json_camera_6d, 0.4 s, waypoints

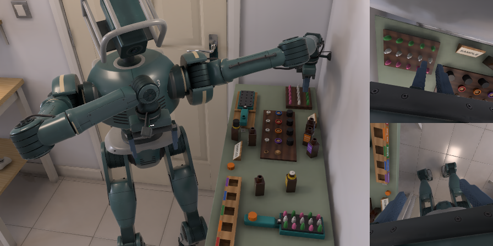R -88 76 1072, 8 79 61, -97 20 -14, 110. L 502 -149 1516, 8 78 62, -19 62 -76, 19. Base. Camera 952, -7 -79 -61
{"right": {"position": [-0.088, 0.076, 1.072], "rotation": [0.231, 0.584, -0.778, -0.970, 0.201, -0.137], "gripper": 0.110}, "left": {"position": [0.502, -0.149, 1.516], "rotation": [0.977, 0.056, -0.203, -0.194, 0.621, -0.760], "gripper": 0.019}, "base": [0.000, 0.000, 0.000]}

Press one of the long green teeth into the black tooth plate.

{"right": {"position": [-0.088, 0.076, 1.072], "rotation": [0.231, 0.584, -0.778, -0.970, 0.200, -0.138], "gripper": 0.110}, "left": {"position": [0.514, -0.117, 1.539], "rotation": [0.977, 0.055, -0.204, -0.193, 0.621, -0.759], "gripper": 0.019}, "base": [0.000, 0.000, 0.000]}
